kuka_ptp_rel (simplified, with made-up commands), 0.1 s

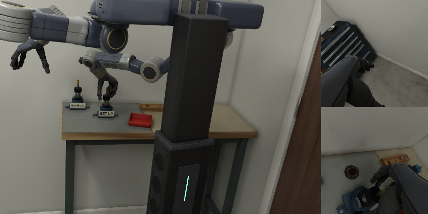R joints -37 58 -8 26 -29 -95 107, 564 38 104, 1 -1 -100, 41 -91 1, 57, tips 9 4 124, 24 76 126, 6 76 125, -10 40 66, -21 39 59. L joints 103 99 -88 130 62 -72 87, 359 401 314, 11 -9 -99, -65 -76 0, 96, tips 15 12 123, 21 -106 124, 4 -106 125, -13 -107 122, -28 -104 102. Torso joints 698. Base. Camera -955 568 704, 81 -45 -37, -44 -89 11

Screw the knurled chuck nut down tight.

R: PTP_REL {A1 -0.05, A2 -0.03, A3 -0.01, A4 0.09, A5 -0.01, A6 -0.08, A7 0.03}
R: GRIP(43.0)
R: SET_thumb({thumb_x 0.5, thumb_y 1.2, thumb_z 0.2})
R: SET_index({index_x 0.0, index_y -0.9, index_z -1.0})
L: PTP_REL {A1 0.19, A2 -0.03, A3 0.01, A4 0.03, A5 0.02, A6 0.10, A7 -0.13}
SET_base({forward 0.1, left -0.2, turn_left -0.06})
